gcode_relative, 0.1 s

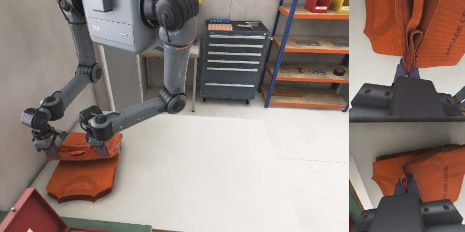R 349 -182 165, -9 -7 -99, -79 -60 11, 9. L 222 -17 165, -9 -7 -99, -79 -60 11, 9. Base. Camera 635 647 869, -67 -46 -58, -56 83 0

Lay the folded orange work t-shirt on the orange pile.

T1 G91 G1 X4.5 Y3.8 Z-5.8 A-0.9 B1.4 C0.0 S4.7
T2 G91 G1 X4.7 Y3.7 Z-5.4 A-0.8 B1.3 C0.0 S4.5
